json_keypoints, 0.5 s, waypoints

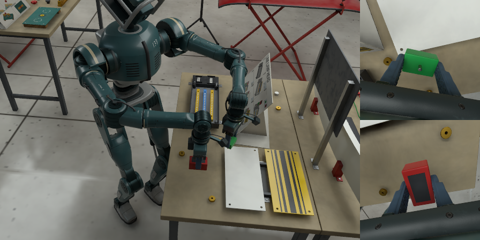R 562 -62 133, -1 1 -100, 72 -69 -1, 39. L 553 128 126, 0 -1 -100, 32 -95 1, 55. Base. Camera 1160 -691 1092, -57 50 -66, 64 77 3
{"right": {"points": [563.2, -63.2, 252.6, 540.9, -41.6, 133.0, 583.8, -82.6, 132.3]}, "left": {"points": [553.1, 129.3, 246.1, 565.1, 92.8, 126.5, 541.1, 163.6, 125.8]}, "base": [0.0, 0.0, 0.000]}

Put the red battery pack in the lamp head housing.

{"right": {"points": [563.6, -63.6, 256.8, 544.9, -45.4, 137.1, 580.6, -79.6, 136.5]}, "left": {"points": [552.8, 129.5, 246.4, 563.2, 97.8, 126.7, 542.4, 159.1, 126.1]}, "base": [-5.4, 0.9, -0.010]}
